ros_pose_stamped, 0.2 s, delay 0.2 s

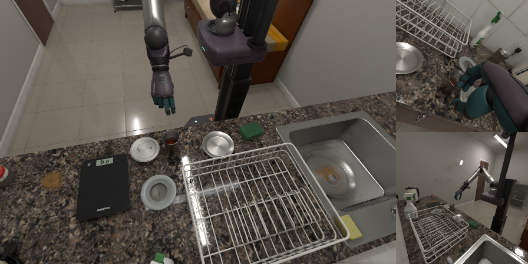R 355 341 153, -5 11 -99, 12 99 11, 22, tips 16 31 123, 23 68 125, 6 67 124, -10 40 65, -22 39 59. Camera 405 824 679, -19 -55 -82, -97 25 6
pose: {position: {x: 0.3549, y: 0.3407, z: 0.1534}, orientation: {x: -0.056, y: -0.997, z: -0.055, w: 0.027}}
gripper: {position: 0.0217}
thumb: {thumb_x: 0.0157, thumb_y: 0.0309, thumb_z: 0.1226}
index: {index_x: 0.0234, index_y: 0.0678, index_z: 0.1246}
middle: {middle_x: 0.0059, middle_y: 0.0674, middle_z: 0.1238}
ring: {ring_x: -0.0098, ring_y: 0.0400, ring_z: 0.0651}
little: {little_x: -0.0215, little_y: 0.0391, little_z: 0.0588}

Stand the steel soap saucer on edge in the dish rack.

pose: {position: {x: 0.2950, y: 0.3728, z: 0.1215}, orientation: {x: 0.115, y: -0.991, z: -0.064, w: 0.033}}
gripper: {position: 0.0194}
thumb: {thumb_x: 0.0153, thumb_y: 0.0299, thumb_z: 0.1234}
index: {index_x: 0.0233, index_y: 0.0667, index_z: 0.1249}
middle: {middle_x: 0.0059, middle_y: 0.0674, middle_z: 0.1246}
ring: {ring_x: -0.0098, ring_y: 0.0401, ring_z: 0.0649}
little: {little_x: -0.0211, little_y: 0.0391, little_z: 0.0589}
